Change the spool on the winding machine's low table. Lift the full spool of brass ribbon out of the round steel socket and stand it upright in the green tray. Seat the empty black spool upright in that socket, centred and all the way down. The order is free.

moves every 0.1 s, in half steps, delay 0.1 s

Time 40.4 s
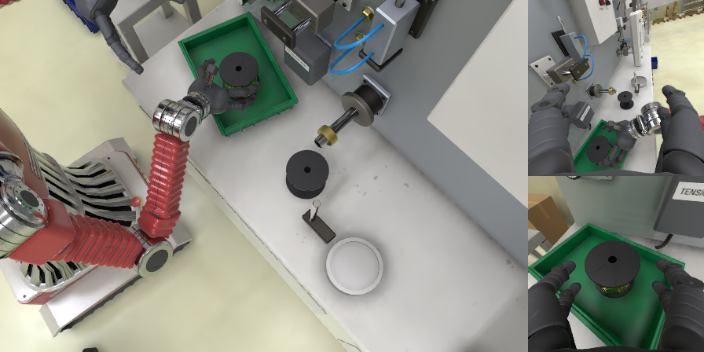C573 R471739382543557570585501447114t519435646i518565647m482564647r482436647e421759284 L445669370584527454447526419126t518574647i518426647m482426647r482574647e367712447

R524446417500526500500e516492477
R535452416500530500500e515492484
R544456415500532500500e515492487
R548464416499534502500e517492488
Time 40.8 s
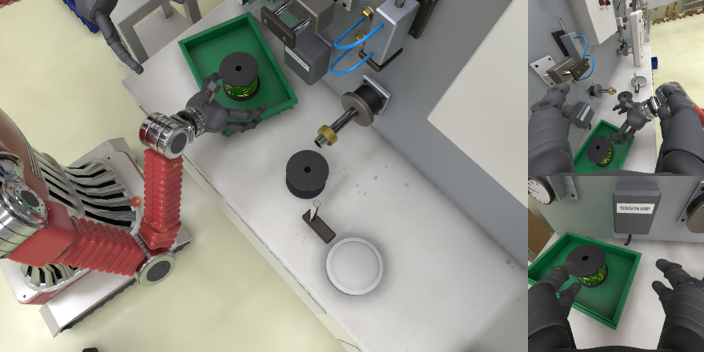C573 R479729363557557559572501430114t519435646i518565647m482564647r482436647e424758280 L445669370584527454447526419126t518574647i518426647m482426647r482574647e367712447

R549468417497536500500e516490489
R549476417498536499500e511492486
R548486416498536499500e505496481
R542500414500536500500e492500474
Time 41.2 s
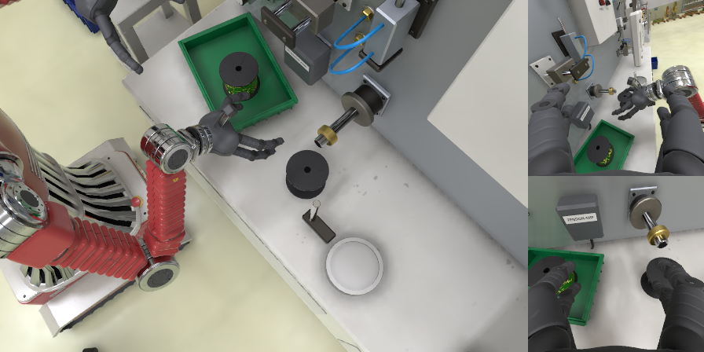C573 R490725344570558541550500414114t519435646i518565647m482564647r482436647e426756276 L445669370584527454447526419126t518574647i518426647m482426647r482574647e367712447

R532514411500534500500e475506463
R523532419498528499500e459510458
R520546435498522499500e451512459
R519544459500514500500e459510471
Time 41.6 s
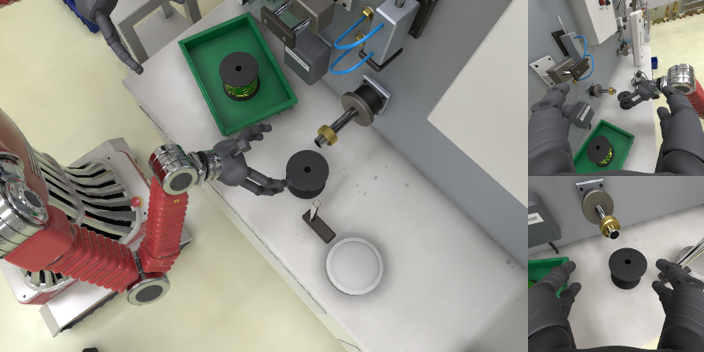C573 R497732326577558525531500405114t519435646i518565647m482564647r482436647e419758267 L445669370584527454447526419126t518574647i518426647m482426647r482574647e367712447

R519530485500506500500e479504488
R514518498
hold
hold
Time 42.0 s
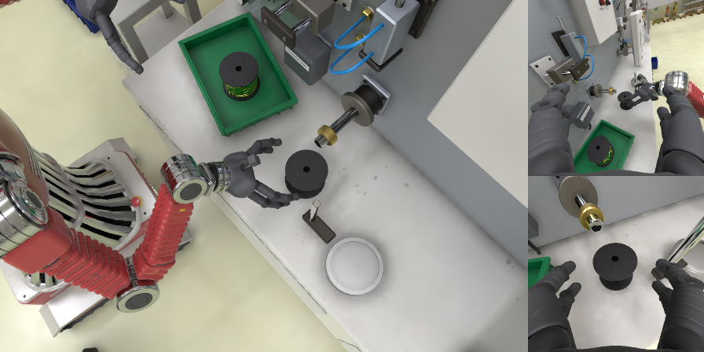C573 R500737324578558523528500404114t519435646i518565647m482564647r482436647e415759266 L445669370584527454447526419126t518574647i518426647m482426647r482574647e367712447

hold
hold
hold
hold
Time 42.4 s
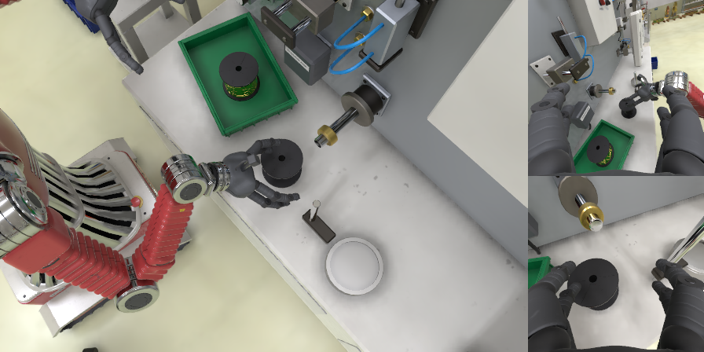C573 R500737324578558523528500404114t519435646i518565647m482564647r482436647e415759266 L445669370584527454447526419126t518574647i518426647m482426647r482574647e367712447

R500496500
R502494497500496500500
R503492492500490500500
R507490488500482500500
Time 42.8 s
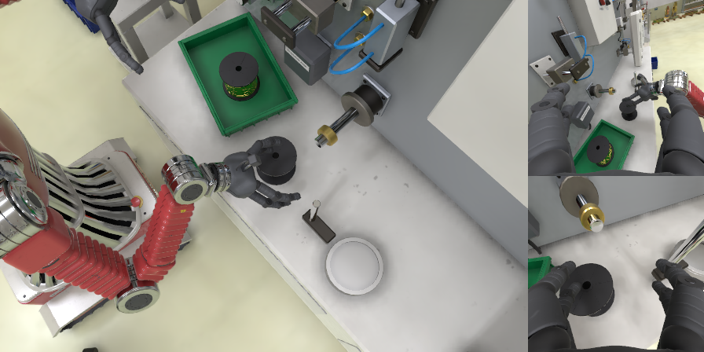C573 R501736324577558526532500405114t519435646i518565647m482564647r482436647e416758264 L445669370584527454447526419126t518574647i518426647m482426647r482574647e367712447

R508490486500478500500
R507492488500474500500
R503496492500470500500
R494502505500472500500
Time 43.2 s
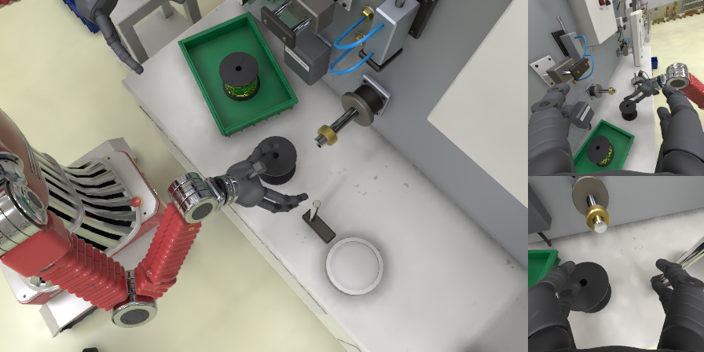C573 R502735322571558540550500413114t519435646i518565647m482564647r482436647e417755255 L445669370584527454447526419126t518574647i518426647m482426647r482574647e367712447

R485508516500478500500e491492475
R481508521500488500500e491498488
R482506519500494500500
R490502513
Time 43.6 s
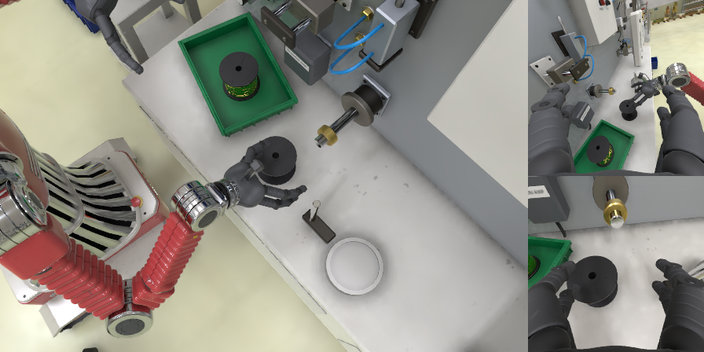C573 R499737326566559548559500419114t519435646i518565647m482564647r482436647e415754253 L445669370584527454447526419126t518574647i518426647m482426647r482574647e367712447

hold
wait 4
R500498497
hold
hold
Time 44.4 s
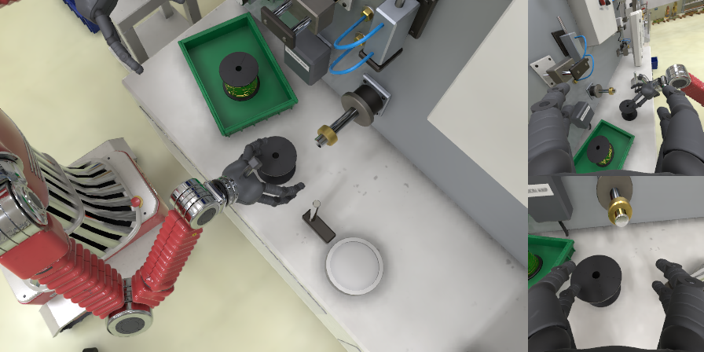C573 R498738327565559548559500419114t519435646i518565647m482564647r482436647e415754253 L445669370584527454447526419126t518574647i518426647m482426647r482574647e367712447

hold
R486506499500494500500
R473516499500488500500
R466526501501480498500
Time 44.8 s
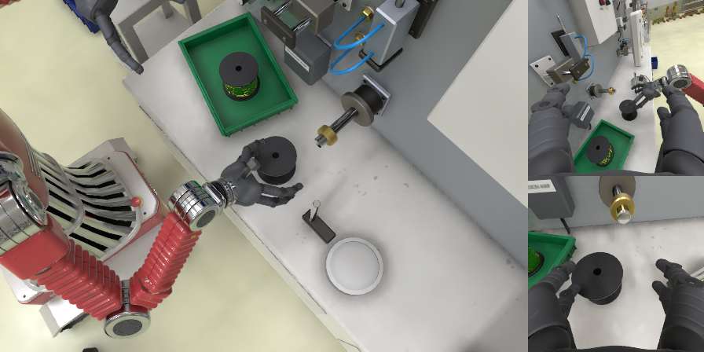C573 R495740327563559551563500422114t519435646i518565647m482564647r482436647e412754250 L445669370584527454447526419126t518574647i518426647m482426647r482574647e367712447

R467536507501472498500
R489542524500472500500
R515540542500478500500
R528534545500486500500
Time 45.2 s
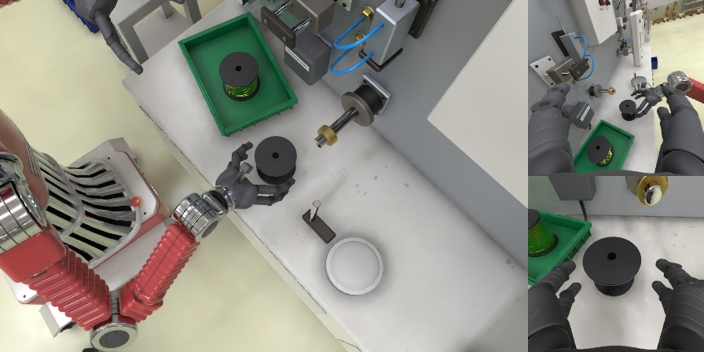C573 R493749333553558562576500435114t519435646i518565647m482564647r482436647e409753247 L445669370584527454447526419126t518574647i518426647m482426647r482574647e367712447

R529524538
R522514527
R515510519
R507502511
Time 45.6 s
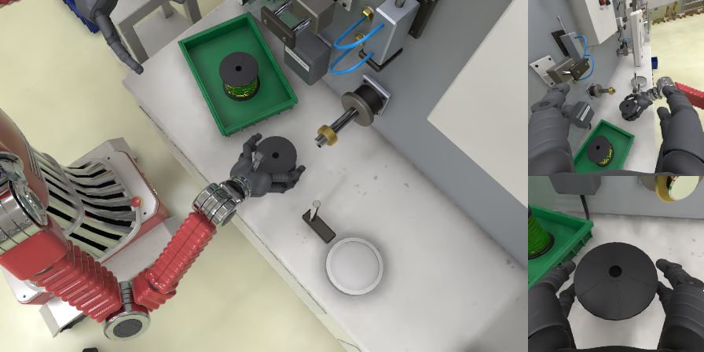C573 R498753339551558563578500437114t519435646i518565647m482564647r482436647e414754252 L445669370584527454447526419126t518574647i518426647m482426647r482574647e367712447

R500498503
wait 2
Rt500503500i500499500m500498500r500501500
Rt500506500i500496500m500495500r500504500
hold
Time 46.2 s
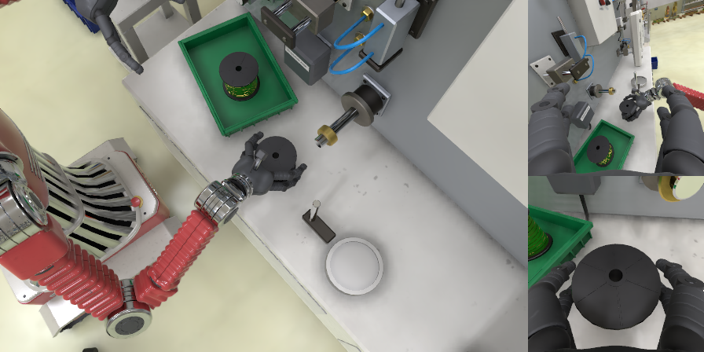C573 R498754340551558563578500437112t519437646i518565647m482563647r482436647e414755252 L445669370584527454447526419126t518574647i518426647m482426647r482574647e367712447

Ri500496500m500495500r500504500
Rt500502500i500496500m500495500r500504500
Ri500496500m500495500r500504500
Rt500502500i500496500m500495500r500504500
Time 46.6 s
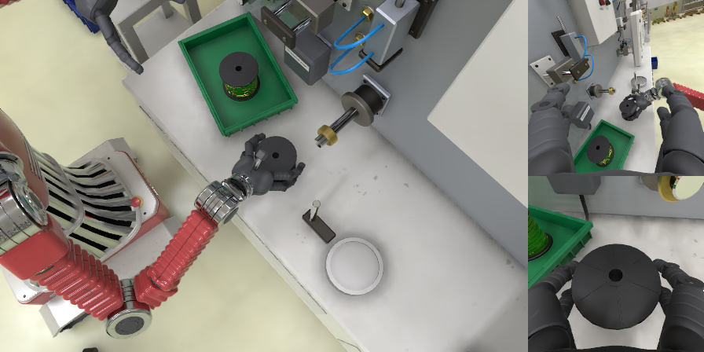C573 R498754340551558563578500437101t519442647i518559647m482556647r482442647e414755252 L445669370584527454447526419126t518574647i518426647m482426647r482574647e367712447

Rt500503500i500496500m500495500r500504500
Rt500503500i500496500m500495500r500505500
Rt500503500i500496500m500495500r500505500
Rt500503500i500496500m500495500r500505500
